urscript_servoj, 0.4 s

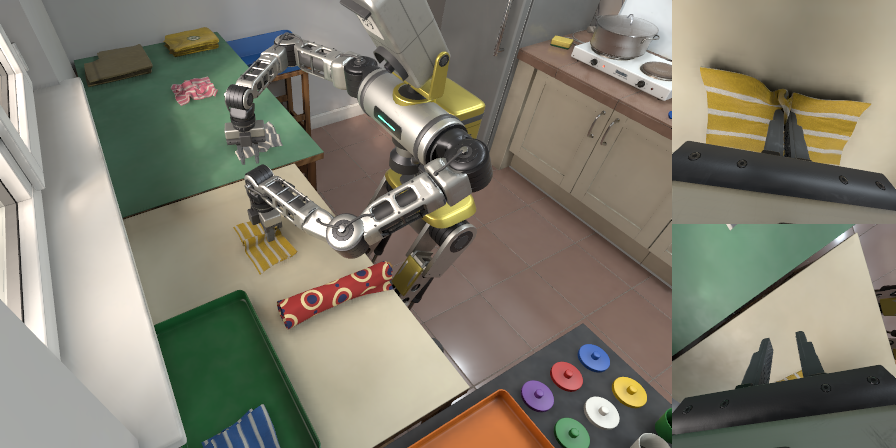R joints 80 75 -85 117 86 -87 -29, 372 -327 113, 0 0 -100, -95 33 0, 31. L joints 63 -5 -79 71 61 -93 74, 415 -92 14, -1 1 -100, -2 100 1, 4. Torso joints 376. Base. Camera 645 728 919, -33 -61 -72, -88 47 0
servoj([1.4018, 1.3125, -1.4765, 2.0439, 1.4998, -1.5260, -0.5080]) # right
rq_move(183) # right
servoj([1.0992, -0.0897, -1.3817, 1.2363, 1.0578, -1.6265, 1.2841]) # left
rq_move(246) # left
set_torso([0.376])
set_base([0.000, 0.000, 0.0000])

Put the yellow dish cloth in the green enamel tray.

servoj([1.4023, 1.3128, -1.4763, 2.0447, 1.5000, -1.5266, -0.5076]) # right
servoj([1.1086, -0.0877, -1.3721, 1.2491, 1.0654, -1.6424, 1.2899]) # left
rq_move(241) # left
set_base([0.000, 0.000, 0.0001])
